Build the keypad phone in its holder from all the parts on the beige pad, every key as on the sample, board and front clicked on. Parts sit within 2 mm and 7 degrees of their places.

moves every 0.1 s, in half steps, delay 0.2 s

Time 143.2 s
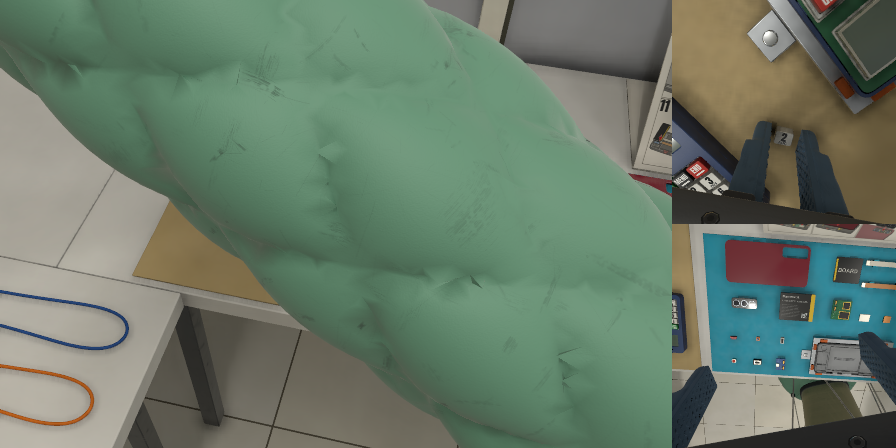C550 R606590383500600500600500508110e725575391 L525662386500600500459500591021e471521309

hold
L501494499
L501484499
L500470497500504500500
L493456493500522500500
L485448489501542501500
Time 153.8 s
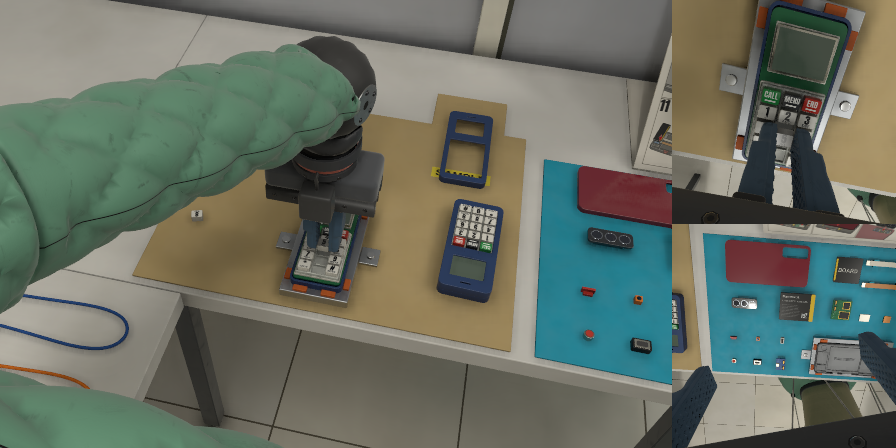C550 R606590383500600500600500508110e725575391 L499653370500600500598500479013e446548266

L501504499
L502504496500500500500
L502504496
hold
hold
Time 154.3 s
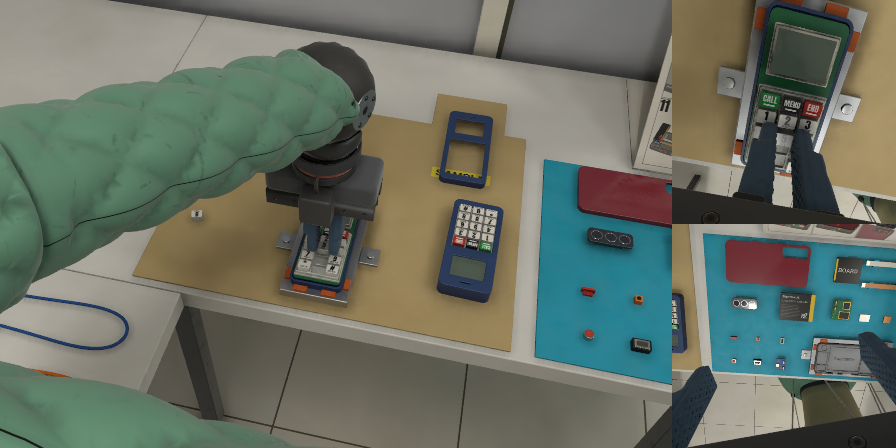C550 R606590383500600500600500508110e725575391 L499655370500600500598500478013e446548267

L500498497500500500504
hold
hold
hold
hold
hold
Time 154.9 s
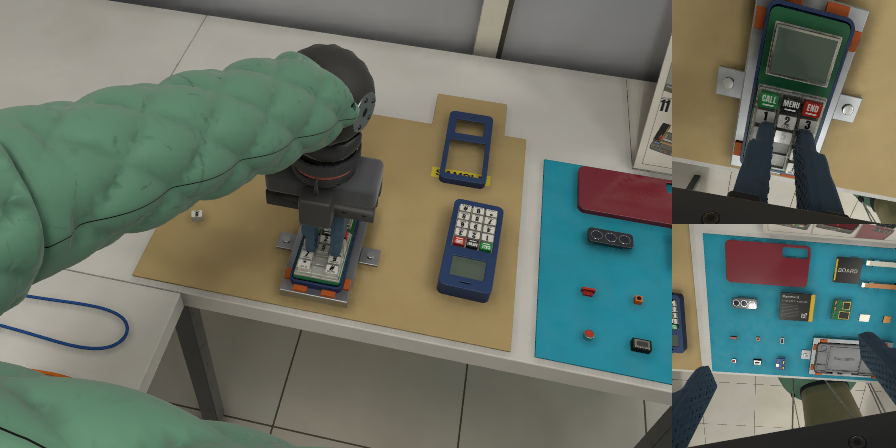C550 R606590383500600500600500508110e725575391 L499655370500600500598500478017e446548268

L499482499
L493470501500498500500
L464472514500490500500
L432484530500482500504
L409492540500478500500
L396494547500476500500
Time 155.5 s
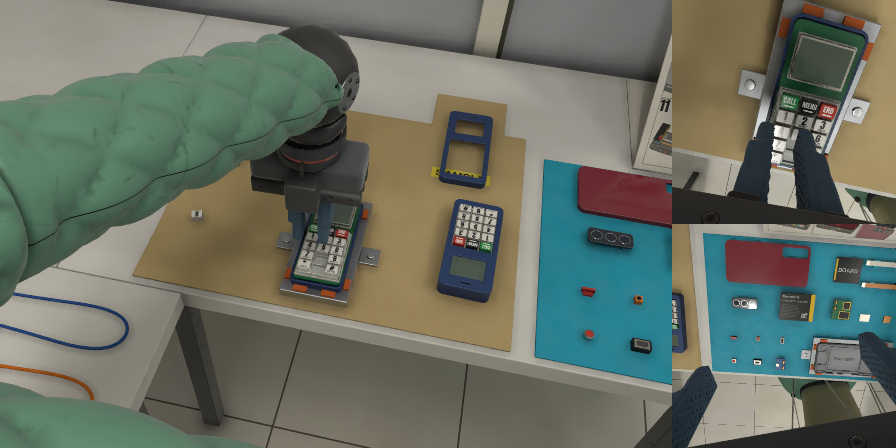C550 R606590383500600500600500508110e725575391 L494652373500600500599500483017e446548265

L393496547501474501500
L399496544500476503500
L419504534500480503500
L440514526501484501500
L468520513
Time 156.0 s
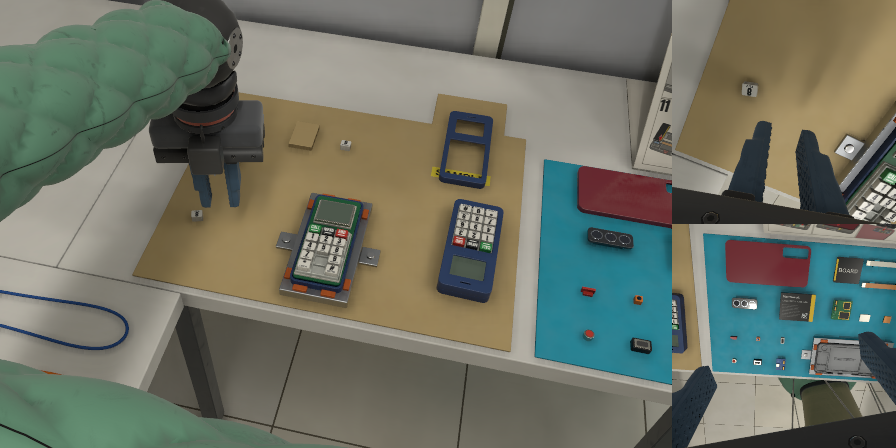C550 R606590383500600500600500508110e725575391 L467652385501600499600499504021e446548268

L487518504501496501500
L499508499
hold
hold
hold
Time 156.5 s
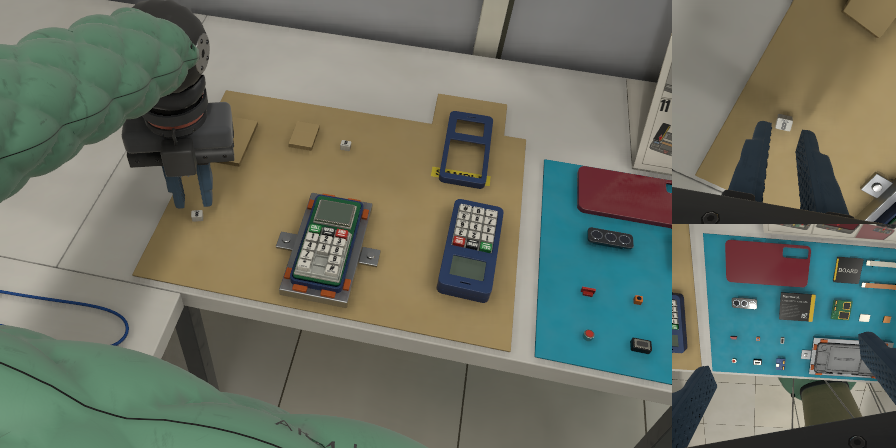C550 R606590383500600500600500508110e725575391 L461656388500600500599500511021e447549272

L500506497
L500516497
L500520497
L501518499
L503512497
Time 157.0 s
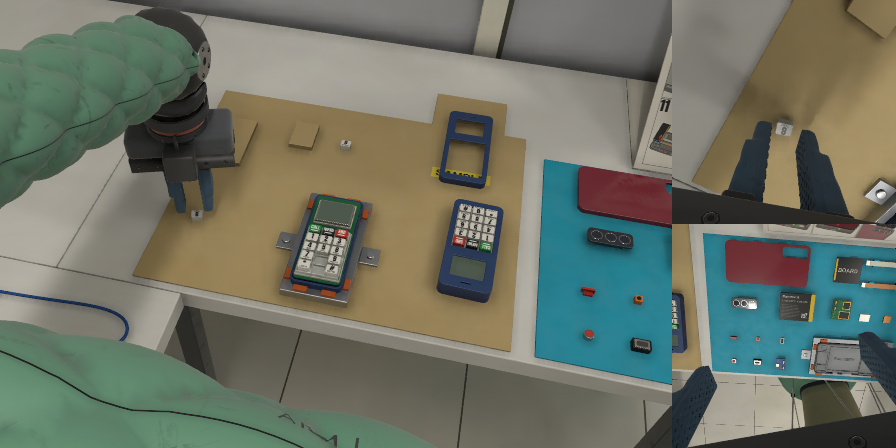C550 R606590383500600500600500508110e725575391 L461659388500600500599500510021e447549273

L503504497
L502498496
hold
hold
L501496499500500500490
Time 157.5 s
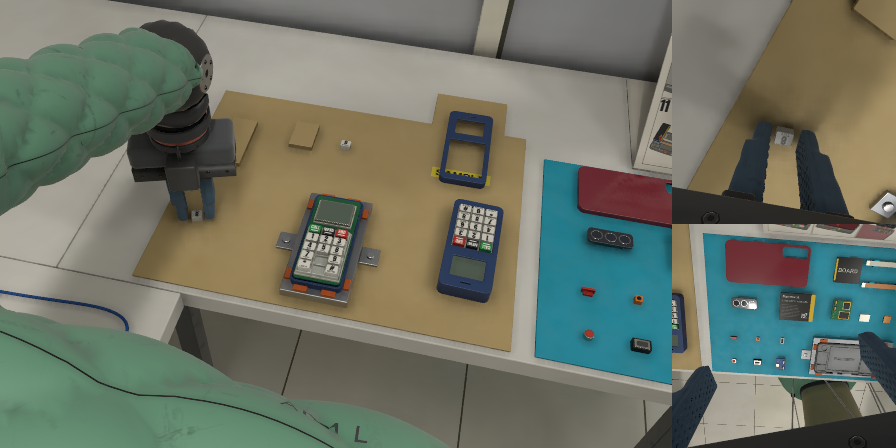C550 R606590383500600500600500508110e725575391 L461662388500600500599500510021e447550275

hold
hold
L502494496
L502492496
L502482496
L504466496500504500500
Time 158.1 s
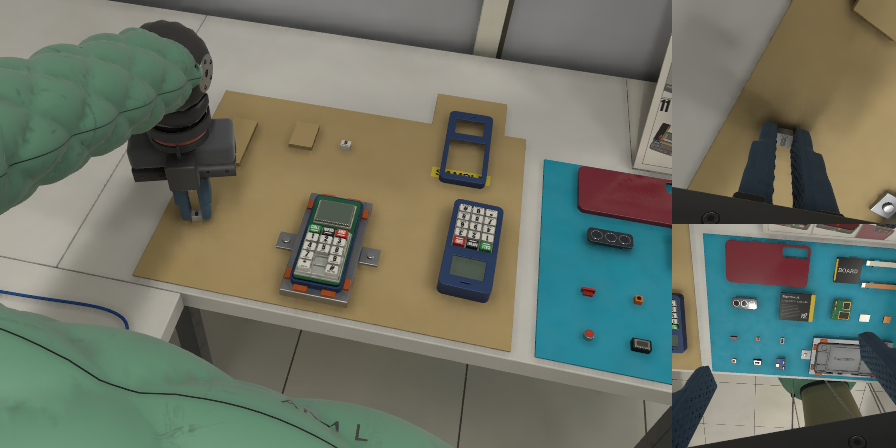C550 R606590383500600500600500508110e725575391 L461662388500600500599500510013e447550275

L512452492500524500500
L520446487500548500500
L528454483500572500500
L533468477500588500500
L535482476500594500500
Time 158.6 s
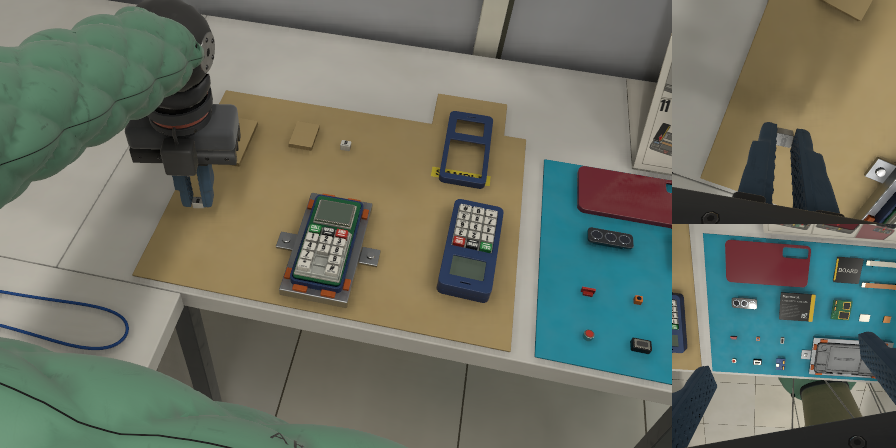C550 R606590383500600500600500508110e725575391 L463654387500600500600500493013e446550270

L536488477500594500500
L538492476500596500500
L541494476500598500500
L538496476500596500500
L538496476500596500500
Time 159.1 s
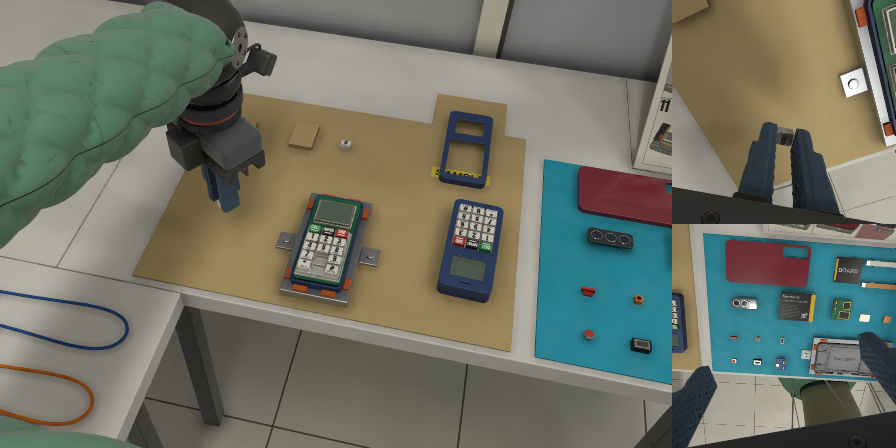C550 R606590383500600500600500508110e725575391 L472650382500600500560500420013e444554264

L538496476500594500500
L538496476500594500500
L536496475500598500500
L536496475500596500500
L538496476500596500500e500504506
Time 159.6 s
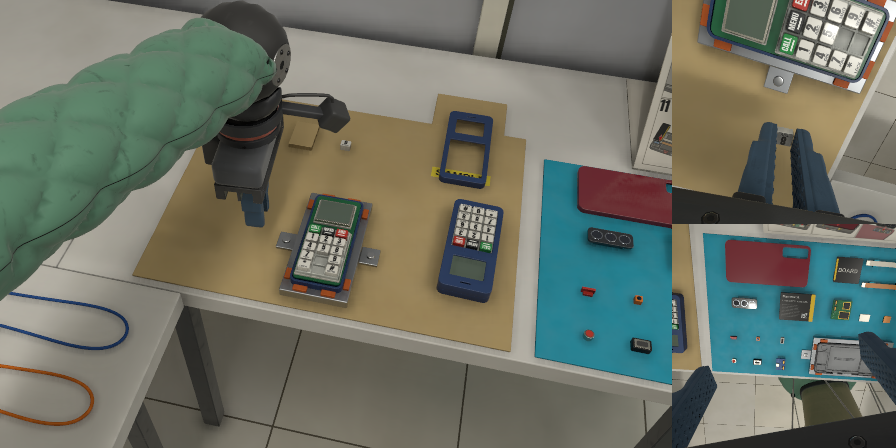C550 R606590383500600500600500508110e725575391 L482650376500600500477500403013e443558261

L538496476500598500500
L538498476500596500500
L536496477501594499500
L533496480501584499500
L529498481500576500500
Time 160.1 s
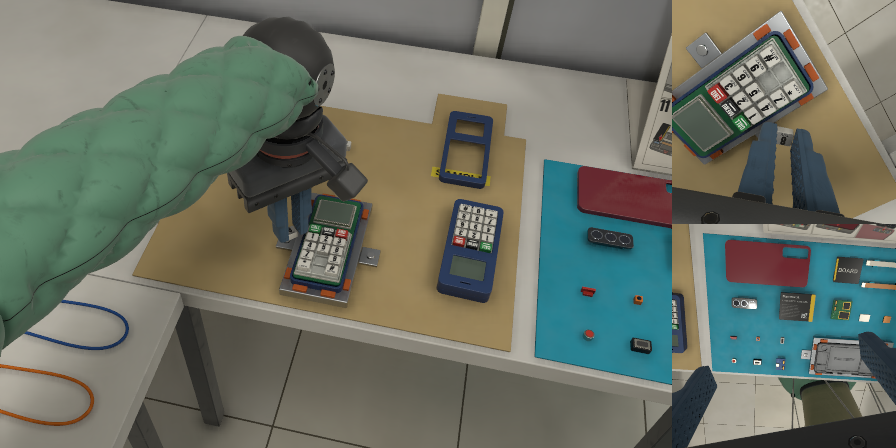C550 R606590383500600500600500508110e725575391 L491650371500600500410500457013e443562258

L523502484500560500500
L518508487500544500500
L510512491500526500500
L504514496
L502508496
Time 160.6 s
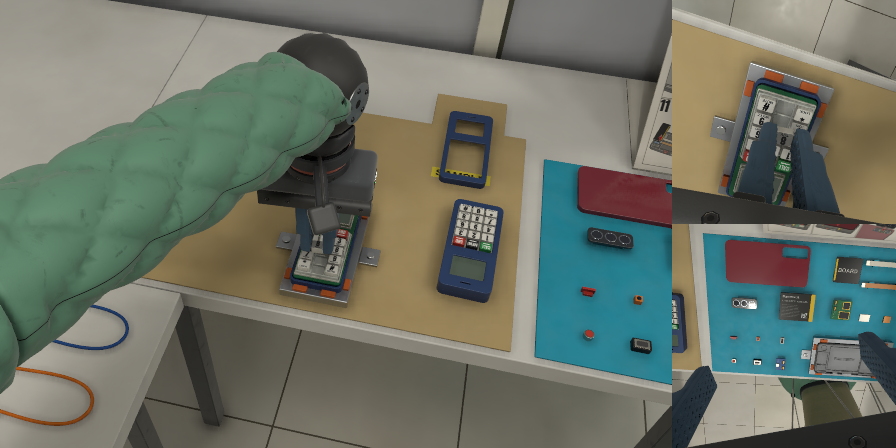C550 R606590383500600500600500508110e725575391 L498651367500600500402500518013e442562258

L502500496500500500500
hold
hold
L500498497
L500500497
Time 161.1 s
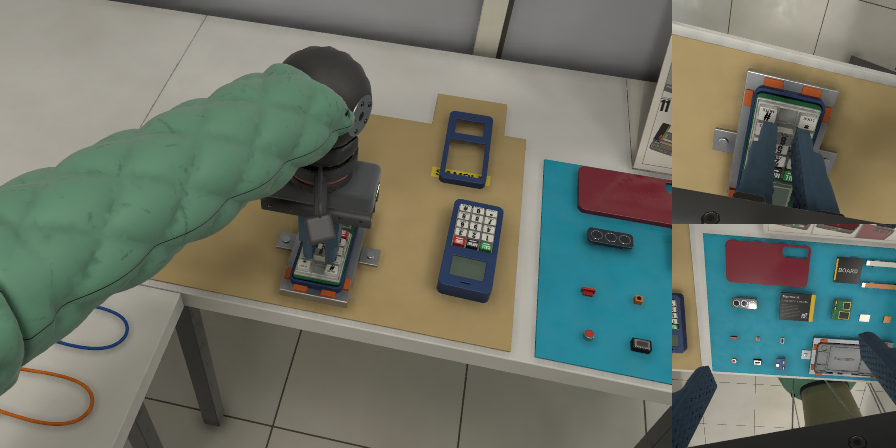C550 R606590383500600500600500508110e725575391 L498653367500600500402500522013e443562259

L500502497
L502504496
L502504496
L500504497
L501500499
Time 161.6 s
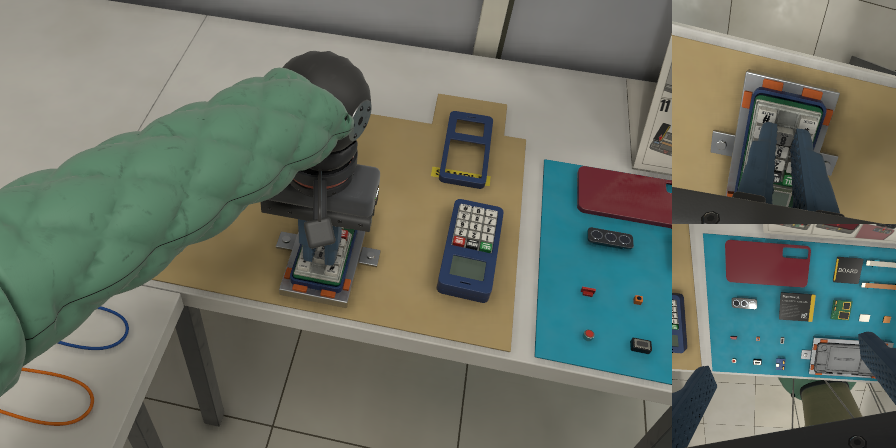C550 R606590383500600500600500508110e725575391 L498655367500600500402500522013e443562259

hold
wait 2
L502498496500500500504
hold
hold
L500498497
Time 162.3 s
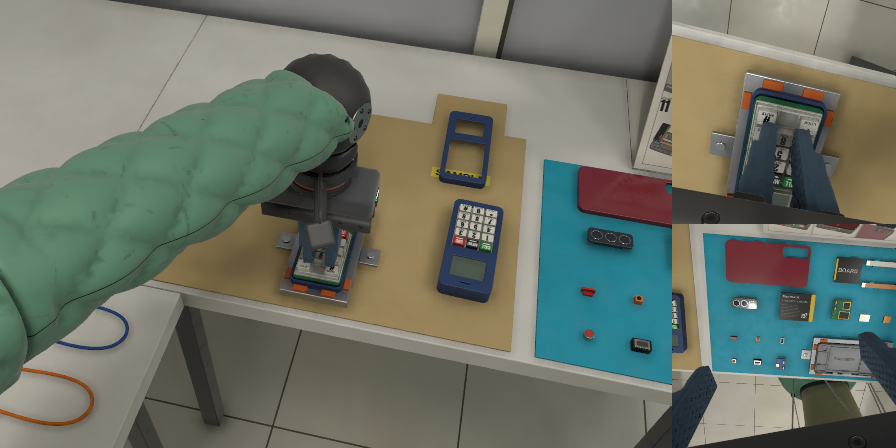C550 R606590383500600500600500508110e725575391 L498655367500600500402500522013e443561260

hold
hold
L501484499e501494510
L501472501500492500500e504488513
L502474514500468500500e510462532
